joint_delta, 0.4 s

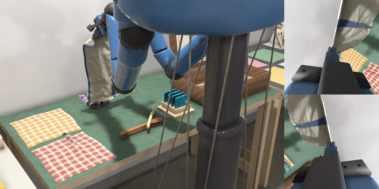R joints -16 34 119 -13 -104 -82, 646 -103 1227, 76 -1 -65, 65 0 76, 2. L joints -22 35 115 -17 -103 -79, 647 57 1228, 76 0 -65, -65 0 -76, 3. Torso joints 727. Base. Camera -818 840 1678, 74 -53 -42, -59 -81 -1

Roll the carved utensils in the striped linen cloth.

R518552390515575504501 L524550393519576505501 B500500500
